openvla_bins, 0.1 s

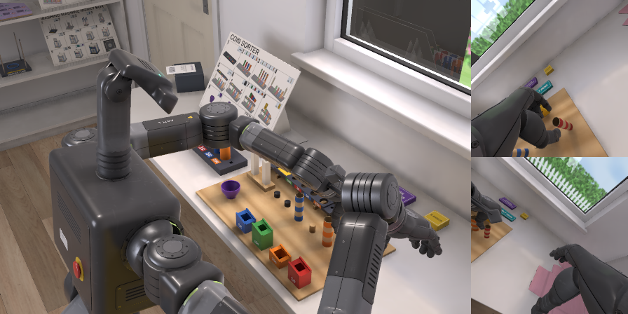R 291 181 1004, 3 84 55, 85 -31 43, 96, tips 15 -12 123, 21 106 124, 4 106 125, -13 107 122, -28 104 102. L 266 162 1323, 3 84 55, -85 31 -43, 25, tips 15 -19 125, 15 -74 126, 7 -43 74, -10 -40 66, -22 -40 59. Base. Camera 985, -3 -83 -55

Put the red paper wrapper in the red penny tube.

128 128 128 128 128 128 255 128 128 128 128 128 128 128 128 128 128 128 128 128 128 128 128 129 128 128 128 128 61 128 126 128 128 130 128 128 128 128 128 128 128 128 128 128 128 128 128
